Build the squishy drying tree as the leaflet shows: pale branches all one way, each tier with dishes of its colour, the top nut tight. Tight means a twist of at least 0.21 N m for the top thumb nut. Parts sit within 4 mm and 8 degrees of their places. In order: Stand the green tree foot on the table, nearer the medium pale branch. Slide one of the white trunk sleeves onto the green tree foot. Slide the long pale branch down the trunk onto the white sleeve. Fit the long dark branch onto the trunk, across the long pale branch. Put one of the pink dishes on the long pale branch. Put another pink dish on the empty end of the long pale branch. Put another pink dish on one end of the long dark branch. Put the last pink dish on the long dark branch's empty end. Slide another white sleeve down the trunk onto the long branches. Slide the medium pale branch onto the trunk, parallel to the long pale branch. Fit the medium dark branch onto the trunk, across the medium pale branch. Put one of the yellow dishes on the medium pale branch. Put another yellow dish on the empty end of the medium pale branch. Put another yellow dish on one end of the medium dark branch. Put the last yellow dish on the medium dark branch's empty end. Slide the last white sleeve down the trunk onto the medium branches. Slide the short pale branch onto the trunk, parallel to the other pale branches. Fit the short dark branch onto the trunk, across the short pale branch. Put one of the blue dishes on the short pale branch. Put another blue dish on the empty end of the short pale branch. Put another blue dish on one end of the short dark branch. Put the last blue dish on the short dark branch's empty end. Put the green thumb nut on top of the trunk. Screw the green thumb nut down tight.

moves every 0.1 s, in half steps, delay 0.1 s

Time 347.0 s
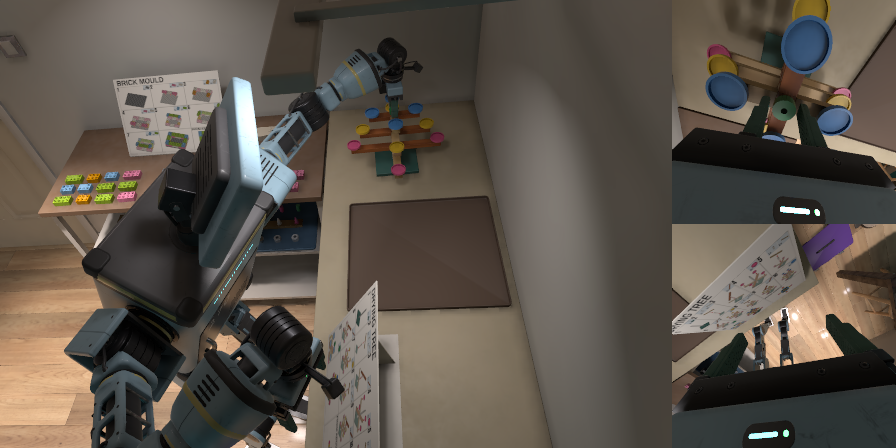C549 R461721342500600500461500408110e403689297 L514762599500600501521501402039e450726559

L500500500502388498500
L500500500502390498500
L500500500500390498500
L500502500500388498500e498496502
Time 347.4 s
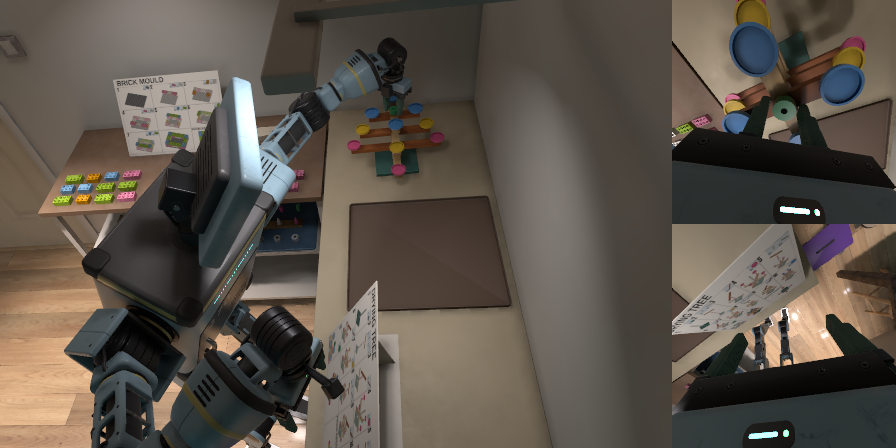C549 R461721342500600500461500408110e403689297 L514762599500600501586500450039e450726559

L500500500502388498500
L500500500502390498500
L500500500502390498500
L500500500502388498500
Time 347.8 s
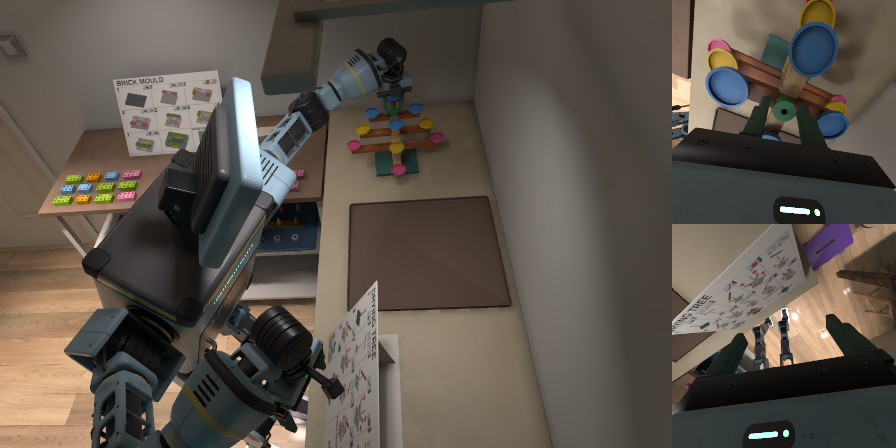C549 R461721342500600500461500408110e403689297 L514762599501600500595499530039e450726559

L500500500502388498500
L500500500500388498500
L500500500500388498500
L500500500502388498500
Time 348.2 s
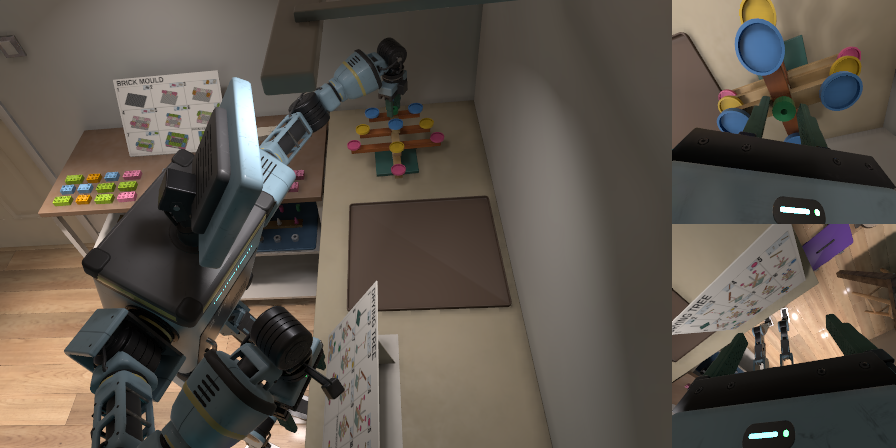C549 R461721342500600500461500408110e403689297 L514762599501600500541499591039e450727559

L500500500502414500500
L500500500500458500500
hold
hold
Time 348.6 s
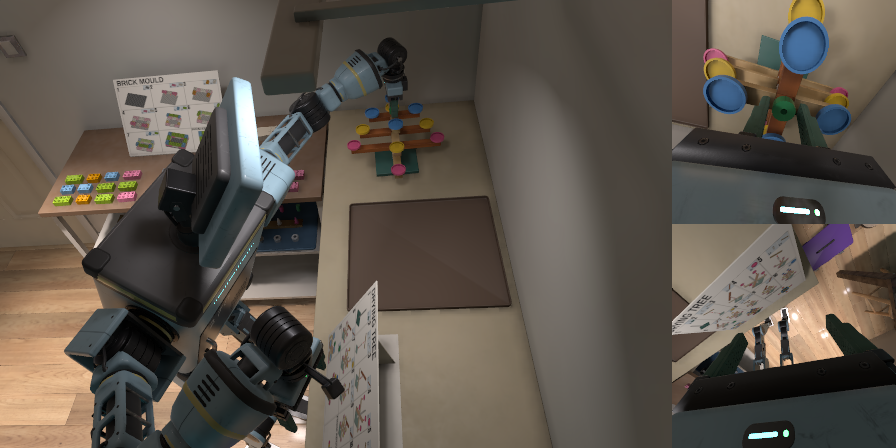C549 R461721342500600500461500408110e403689297 L514762599500600500491500600039e451727559

L500500500500502500483
hold
hold
hold
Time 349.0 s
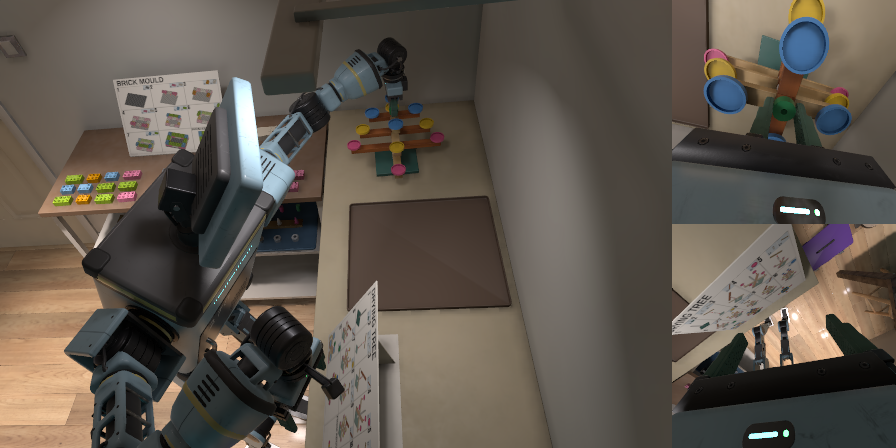C549 R461721342500600500461500408110e403689297 L514762599500600500492500600029e450727559

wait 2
L500500500500546500504
L500500500500592502500
L500500500498610502500
L500500500498612502500
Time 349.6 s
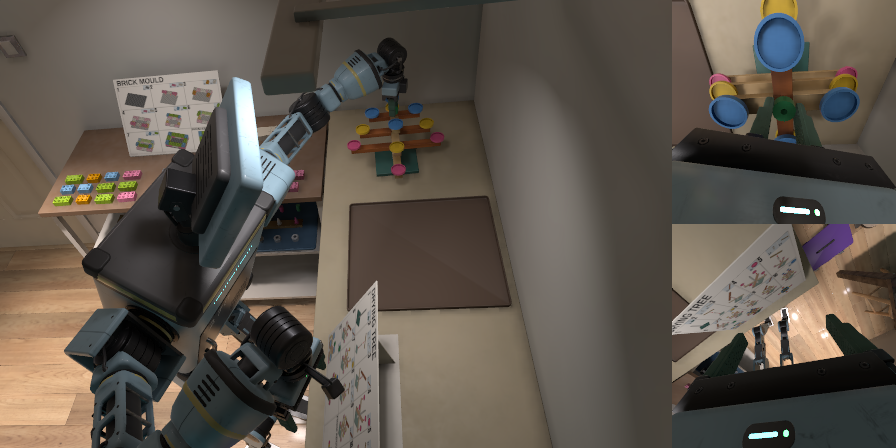C549 R461721342500600500461500408110e403689297 L514762599500600501535499594029e450727559

L500502500498612502500
L500502500497612504500
L498502500497612504500
L498500500497610504500
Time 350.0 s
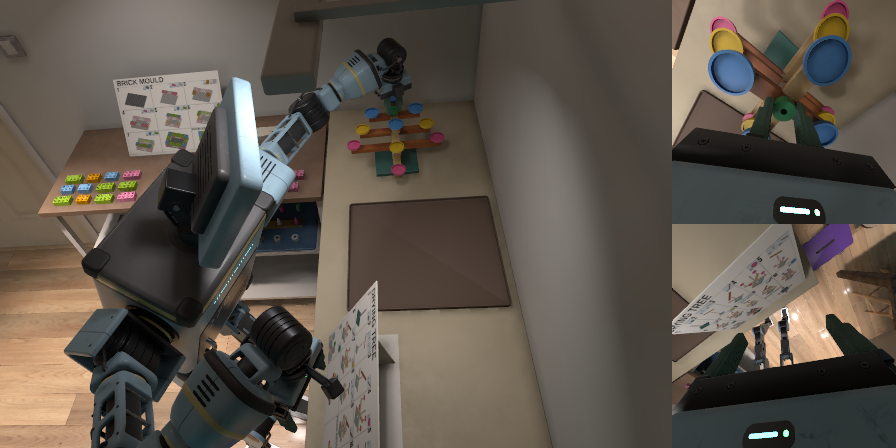C549 R461721342500600500461500408110e403689297 L514762599501600501593499536029e450727559

L498500498497610504500
L498500498499612504500
L498500500499612504500
L498500500499612504500
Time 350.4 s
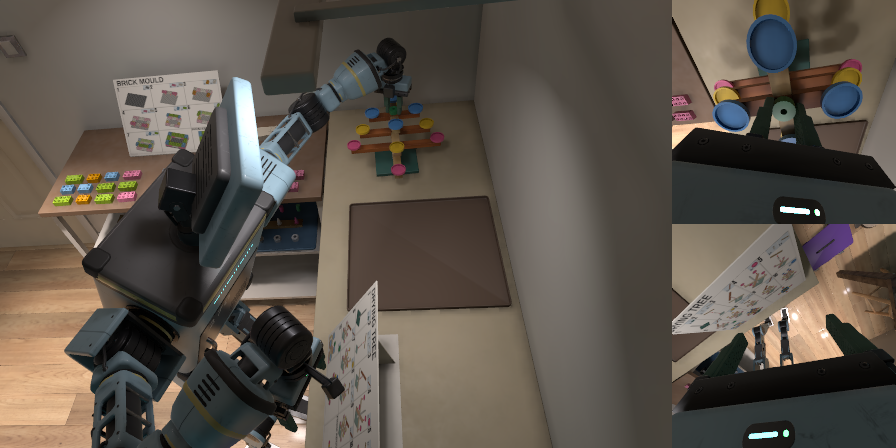C549 R461721342500600500461500408110e403689297 L514762599502600501589499455029e450727559

L498500500499612504500
L498500500499612504500e497488504
L498500500499612504500
L498502500499612504500
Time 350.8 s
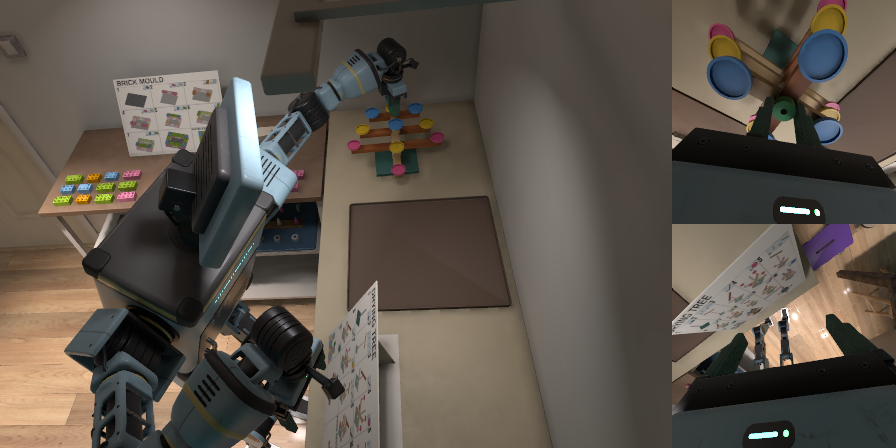C549 R461721342500600500461500408110e403689297 L514762599501600500526500403029e450726559

L498502500499612504500
L498502500499612504500
L498502500497612504500
L498502500497608504500
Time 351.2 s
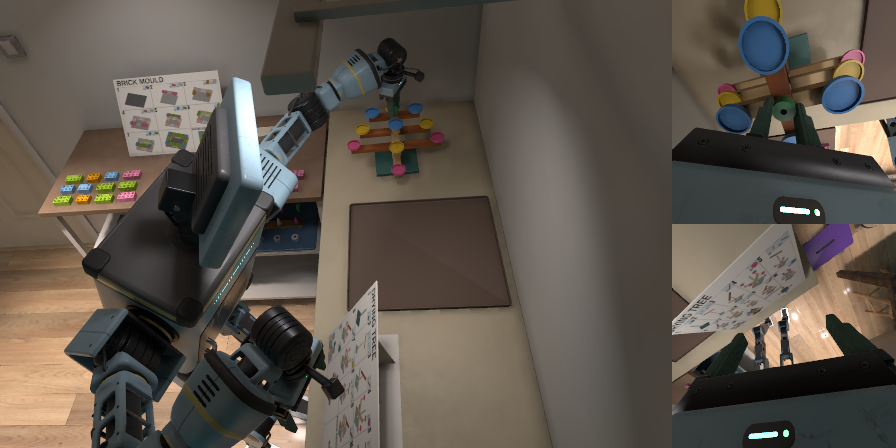C549 R461721342500600500461500408110e403689297 L514762599501600501446501416029e449725559

L498502500498582502500
L498502500498556502500
L498502500500542502500
L498502500500540502500
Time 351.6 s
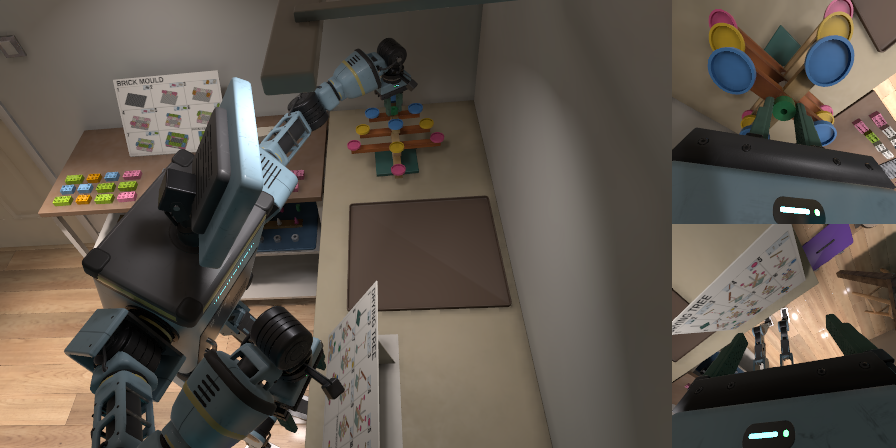C549 R461721342500600500461500408110e403689297 L514762599501600501411501455029e449725559

L498502500498540502500
L498500500498538502500
L498500498500538502500
L498500498500538502500
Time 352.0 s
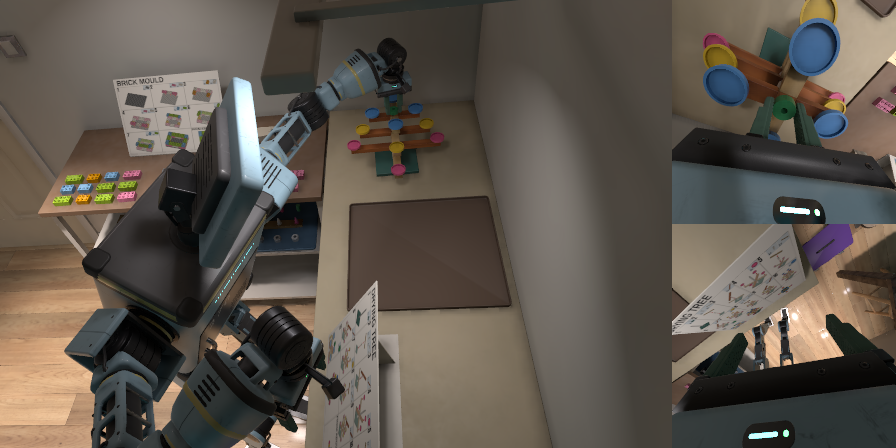C549 R461721342500600500461500408110e403689297 L514763600501600501402501482029e449725559

L499500496498538502500
L499500496498540502500
L499500496498540502500
L499500496498540502500
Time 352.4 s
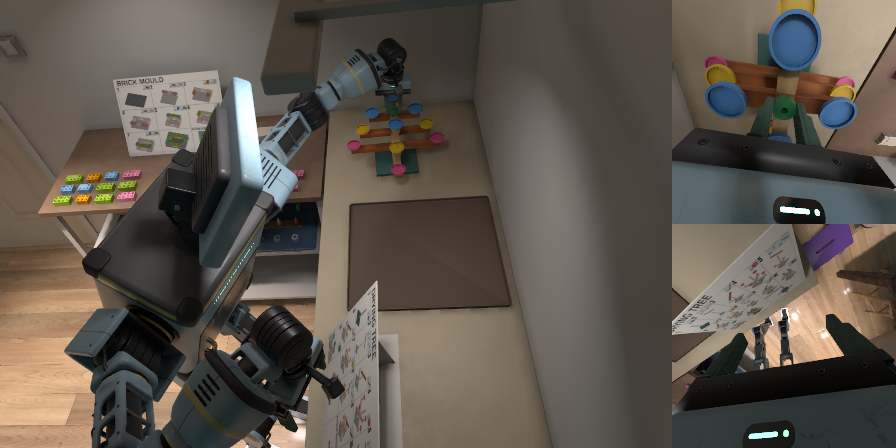C549 R461721342500600500461500408110e403689297 L514763600501600502400501509029e449726559

L499500496497540504500
L496500497497540504500
L496500497498540502500
L500500500500490500500
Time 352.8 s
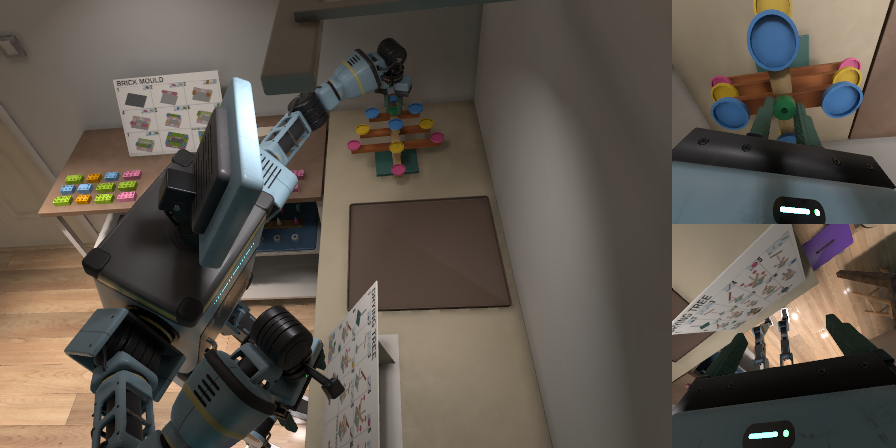C549 R461721342500600500461500408110e403689297 L514763600501600501407501536029e449726559

hold
hold
hold
hold
L500500500502498500522
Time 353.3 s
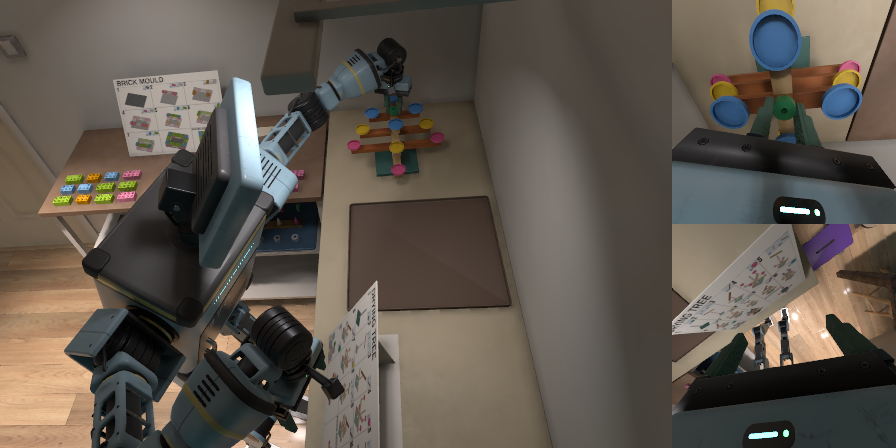C549 R461721342500600500461500408110e403689297 L514763600501600501405501530029e449726559

hold
hold
L500500500500498500500
L500494500
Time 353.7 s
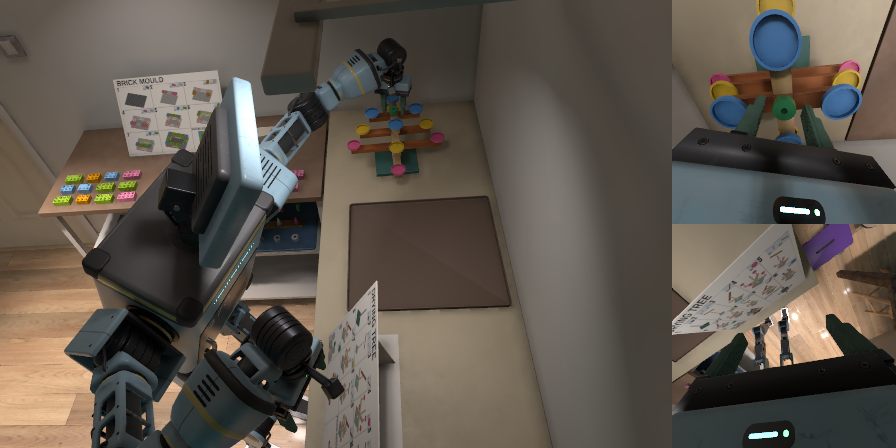C549 R461721342500600500461500408110e403689297 L514763600501600501404501530051e449726559

L500482500
L500464498502500498500
L497436493509500494500
L493420486515500489500
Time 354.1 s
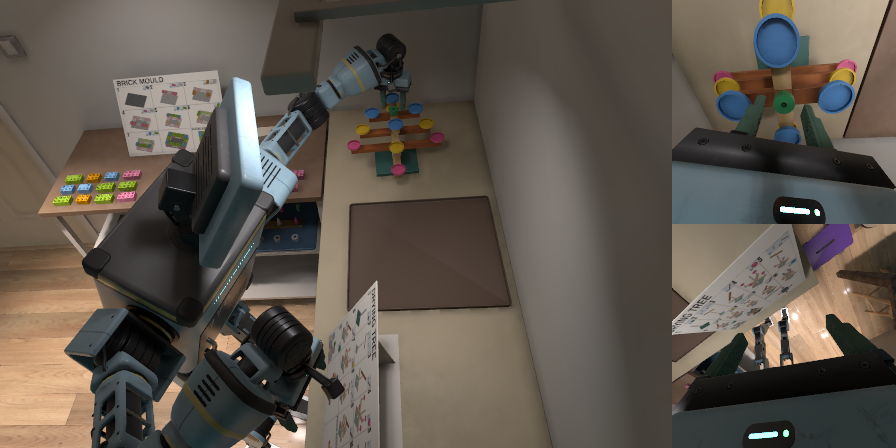C549 R461721342500600500461500408110e403689297 L514757599502600503404501529051e450725559

L486424479520500484500
L479436473522500482500e456528514
L477448471522500484500e450516514
L477458471519500486500e454508513
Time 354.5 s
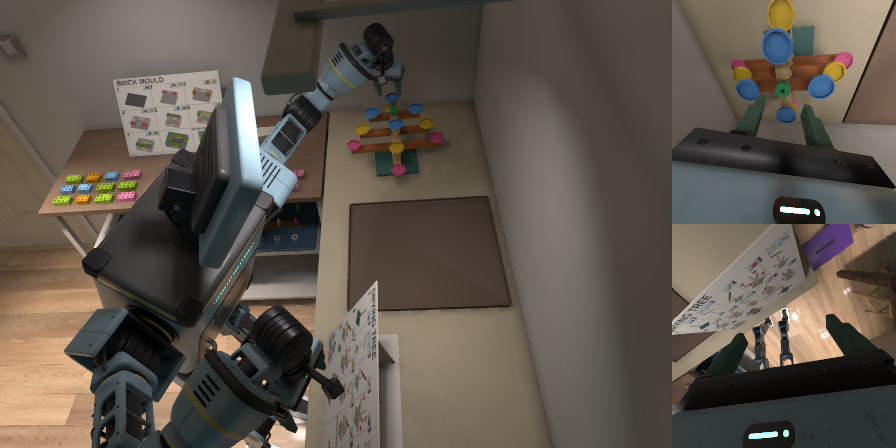C549 R461721342500600500461500408110e403689297 L510741595515597518405509530051e443730561

L482470476515502489500e462508509
L485480483510502492500e476506505
L492488490e485500503
Le491496502
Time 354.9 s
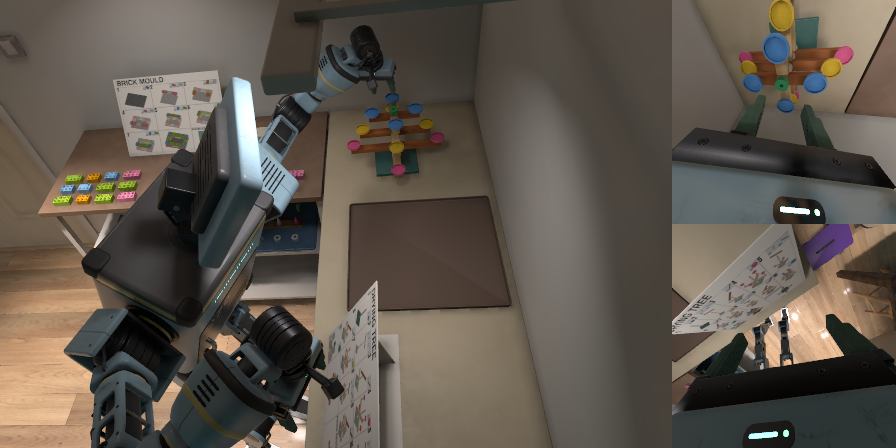C549 R461721342500600500461500408110e403689297 L506735590523593528406513531051e435732563

L500500500500500500500
hold
hold
hold
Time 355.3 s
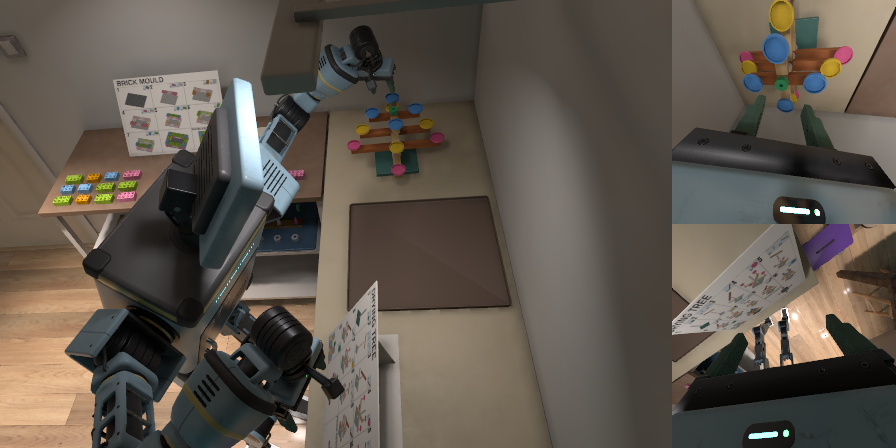C549 R461721342500600500461500408110e403689297 L506734590523593528406513531051e434731564

hold
hold
hold
hold
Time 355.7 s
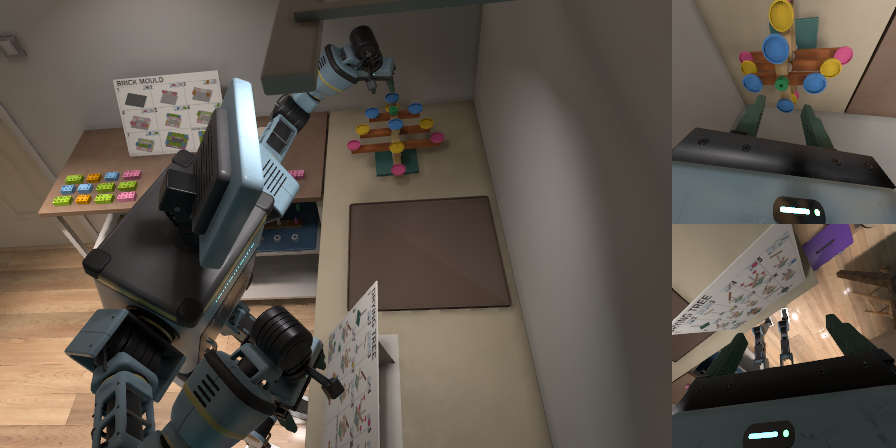C549 R461721342500600500461500408110e403689297 L506734590523593528406513531051e434731564

hold
hold
hold
hold
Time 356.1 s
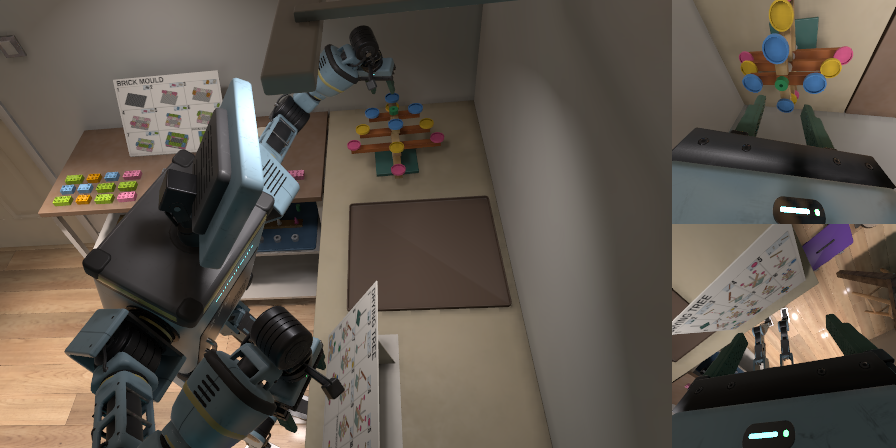C549 R461721342500600500461500408110e403689297 L506735590523593528406513531051e434731564

done
